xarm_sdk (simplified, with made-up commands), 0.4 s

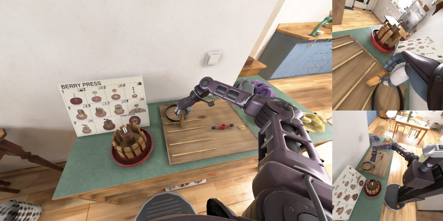R 498 -178 917, 0 8 -100, -7 99 8, 24, tips 13 21 105, 20 58 105, 5 57 105, -8 33 55, -18 33 49. Base. Camera 129 -18 1381, 67 -13 -74, -19 -98 0
arm.set_servo_cartesian([497.8, -177.7, 917.1, 175.5, 0.4, -176.1])
arm.set_gripper_position(251)
arm.move_thumb(12.8, 21.0, 104.5)
arm.move_index(20.0, 57.6, 105.1)
arm.move_middle(4.8, 57.2, 104.9)
arm.move_ring(-8.0, 33.4, 54.7)
arm.move_little(-17.8, 33.0, 49.5)
base.move(0.0, 0.0, 0.0)

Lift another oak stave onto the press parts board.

arm.set_servo_cartesian([479.4, -127.3, 947.4, 174.4, 0.2, -177.1])
arm.set_gripper_position(205)
arm.move_thumb(12.9, 22.0, 104.1)
arm.move_index(20.0, 55.2, 105.1)
arm.move_middle(5.0, 56.2, 105.9)
arm.move_ring(-8.0, 33.4, 54.8)
arm.move_little(-17.7, 33.0, 49.5)
base.move(0.0, -0.1, 0.0)
